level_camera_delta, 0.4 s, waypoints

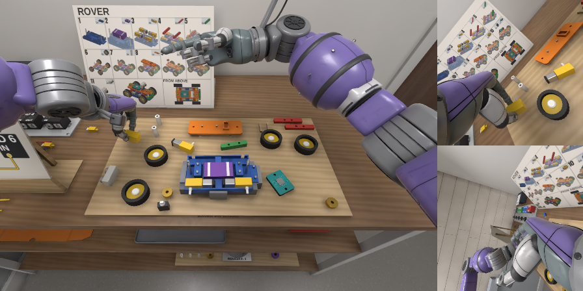R -63 163 364, -67 -20 -72, -73 35 59, 52, tips 15 1 124, 15 92 125, 7 44 75, -10 41 66. L -231 376 358, -15 99 0, -20 -3 -98, 4, tips 15 -32 124, 16 -60 125, 6 -44 67, -10 -41 59. Base. Head 0 50. Camera 1256, 0 77 64, 100 0 0

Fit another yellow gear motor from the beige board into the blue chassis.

R501500500500500500499t500500500i500499500m500500500r500500499 L514473495499533516496t503475490i505525489m500500496r500499497 B500500500
